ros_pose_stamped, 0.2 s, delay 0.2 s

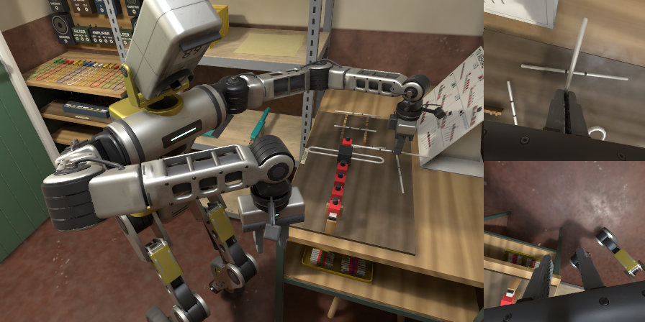R 455 -50 1011, 0 0 -100, -54 -84 0, 35. L 431 550 904, 0 0 -100, 45 -89 0, 4. Base. Camera 743 -359 1547, -60 52 -61, 68 73 -5
right_pose: {position: {x: 0.4550, y: -0.0499, z: 1.0106}, orientation: {x: -0.960, y: 0.280, z: 0.000, w: 0.000}}
right_gripper: {position: 0.0347}
left_pose: {position: {x: 0.4310, y: 0.5498, z: 0.9038}, orientation: {x: -0.973, y: -0.232, z: 0.001, w: 0.000}}
left_gripper: {position: 0.0045}
base: {forward: 0.0000, left: 0.0000, turn_left: 0.000}

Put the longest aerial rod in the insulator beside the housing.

right_pose: {position: {x: 0.4551, y: -0.0499, z: 1.0106}, orientation: {x: -0.960, y: 0.280, z: 0.000, w: 0.000}}
left_pose: {position: {x: 0.4179, y: 0.5432, z: 0.9041}, orientation: {x: -0.973, y: -0.232, z: 0.002, w: -0.001}}
left_gripper: {position: 0.0001}
